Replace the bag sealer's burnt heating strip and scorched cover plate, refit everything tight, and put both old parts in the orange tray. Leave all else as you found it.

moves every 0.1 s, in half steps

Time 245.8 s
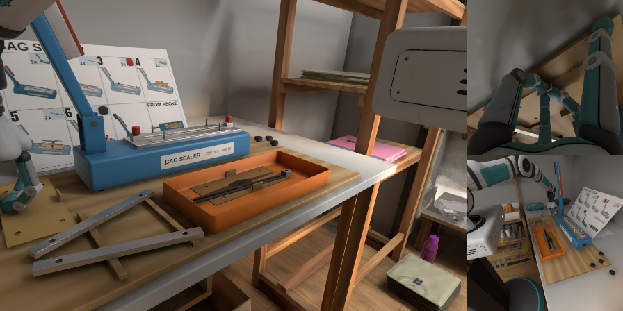C519 R414562344500600500575500566002t500493632i602467639m506508632r494508633l397467638e505451338

Rl507502504
hold
R504496499i498500501l506502504
R502490500l507502504
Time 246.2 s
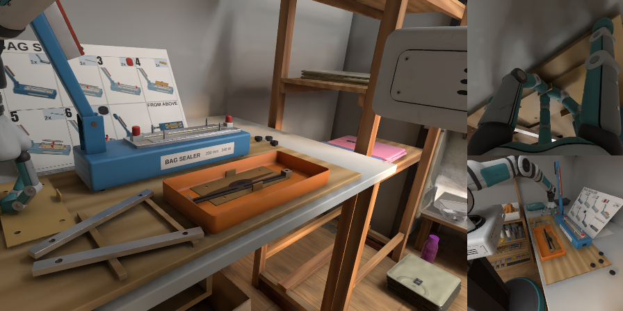C519 R414562344500600500575500566001t500493632i601467639m506508632r494508633l401468640e505451338

R504478499
R505458497500496500500i497501502
R510440489500492500500i496502502l504501502
R515422478500480500500
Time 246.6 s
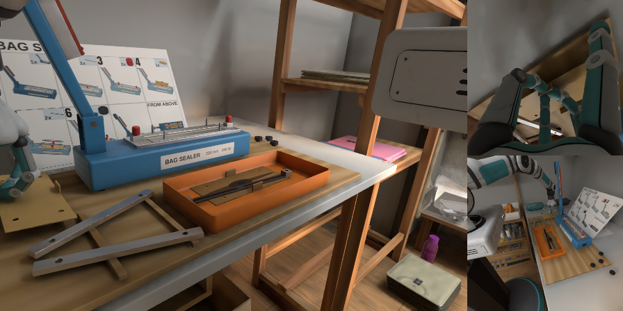C519 R415554343500600500573500568002t500493632i598468641m506508633r494508633l408470644e506444337

R525414467500470500500
R539418464500458500500i496501502m492489489l502501501
R555428470500452500500i495501503
R569440489500450500500
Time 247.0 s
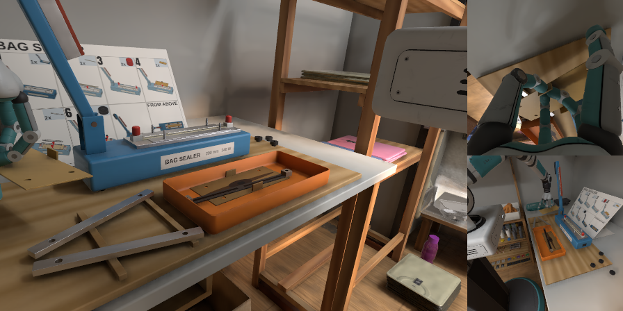C519 R422538336499600500551501586002t500493632i593470643m506508633r494508633l410471645e513426334

R583448511500450500500
R596458530500452498500
R603464543501452498500
R604468549501452498500
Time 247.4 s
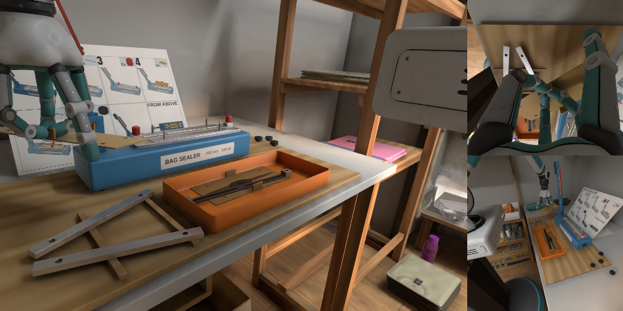C519 R441529342499600500517500599002t500493632i591470645m506508633r494508633l410471645e525407336

R604468549500452498500
R604468549500454498500
R601470552500454500500
R591480560502456500500
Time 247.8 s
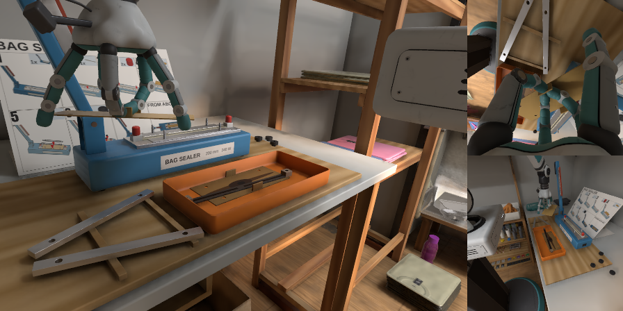C519 R463523353499600499482500598002t500493632i590470645m506508633r494508633l410471645e540394340

R577490572501460498500
R556504585501466498500t500511491i501500499m492488488
R538514598500470498500
R530524606500474498500
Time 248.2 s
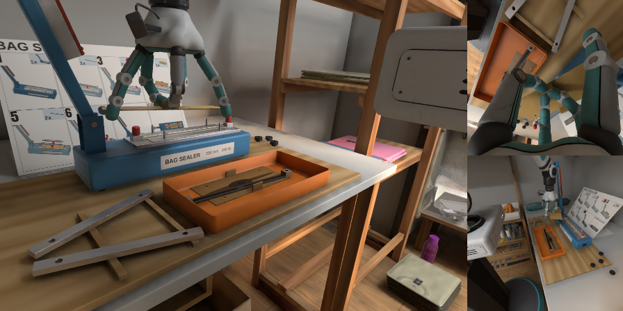C519 R475524370500600499456500590002t500493632i591470645m506508633r494508633l410471645e546391347

R525526611502476500500i498501500
R523526610502476501500
R524526605502476500500
R520526590502480500500
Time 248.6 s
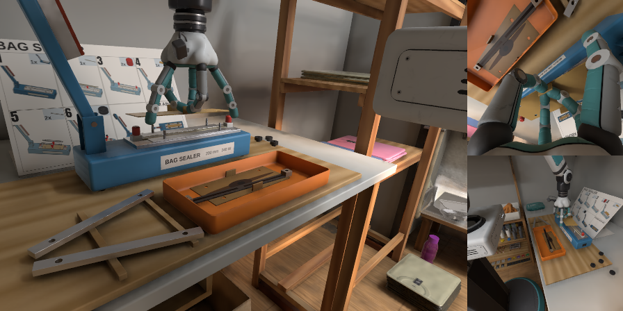C519 R480530394500600499441501581002t500493632i589471645m506508633r494508633l410471645e544396358

R515522568502484500500
R510514543502490501500
R507508521
R504504507500498500500
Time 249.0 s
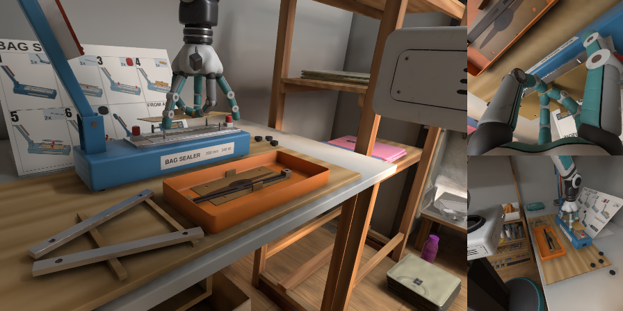C519 R481534405500600500435500576002t500493632i589471645m506508633r494508633l410471645e542400364

R502500501500500500500
hold
Rt500511492m492488487
hold
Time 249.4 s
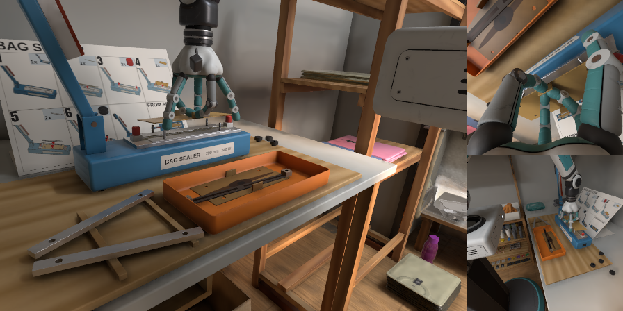C519 R481534405500600500435500576002t500493632i589471645m506508633r494508633l410471645e542400364

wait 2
R502498500
R502504500
R502508500
R502510500
